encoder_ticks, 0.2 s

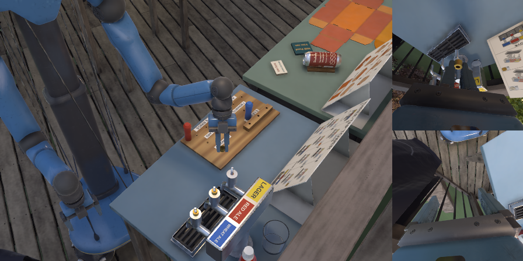R joints -7 9 104 0 -113 7, 478 -165 151, 0 0 -100, 0 100 0, 94. L joints 25 21 104 21 -111 -46, 561 354 260, 34 -22 -92, 53 85 -1, 18. Torso joints 833. Base. Camera 1244 -154 1341, -56 33 -76, 54 84 -4
1965,2152,3230,2048,763,2131,94,2329,2289,3232,2289,789,1521,18,833,0,0,2048

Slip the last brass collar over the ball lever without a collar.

1965,2152,3230,2048,763,2131,94,2285,2363,3173,2274,798,1575,15,833,0,0,2048
